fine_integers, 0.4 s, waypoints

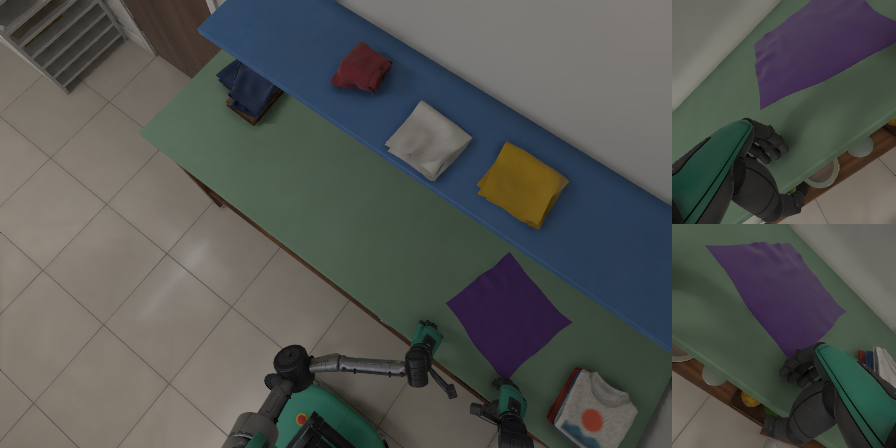R 565 -227 22, -13 0 -99, 99 4 -13, 52, tips 15 14 124, 21 82 126, 4 80 125, -12 81 121, -28 82 109. L 564 6 24, -13 1 -99, -99 5 13, 51, tips 15 -14 124, 21 -81 126, 4 -80 126, -13 -81 122, -27 -82 109. Base. Camera 437 227 1219, 21 17 -96, 60 -80 0
56488,-22708,2245,-21116,-21962,1413,5176,1489,1402,12443,2095,8184,12595,405,7972,12505,-1219,8061,12143,-2757,8204,10926,56395,626,2438,21038,-22121,-1404,5142,1514,-1395,12412,2076,-8096,12568,389,-7977,12567,-1276,-8052,12171,-2732,-8224,10883,0,0,0

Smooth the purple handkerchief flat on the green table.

57390,-22596,3655,-21375,-21701,1398,5094,1496,1340,12441,2095,8042,12586,410,8022,12527,-1222,8043,12141,-2764,8269,10935,58631,500,4270,20614,-22550,-1435,5119,1544,-1392,12406,2075,-7965,12570,392,-7996,12571,-1278,-8034,12168,-2707,-8237,10876,-12,-2,-1
